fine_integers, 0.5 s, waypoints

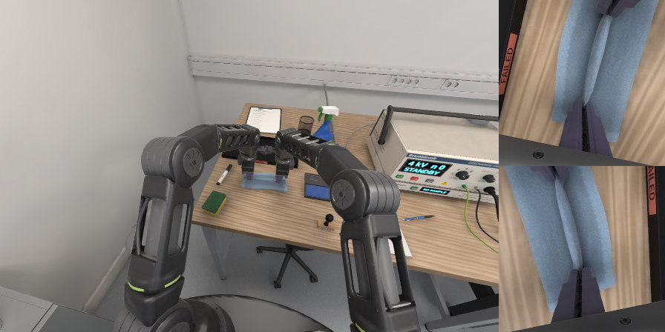R 647 11 27, 17 2 -98, 98 10 17, 4. L 634 143 29, 17 2 -99, -98 -10 -17, 4. Camera 54 18 680, 70 15 -70, 21 -98 0
64708,1060,2746,20239,22424,2002,392,63446,14287,2916,-22376,20165,-1716,380

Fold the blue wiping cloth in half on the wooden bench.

64814,1051,2729,20226,22420,1993,1790,63538,14347,2891,-22325,20114,-1777,1781
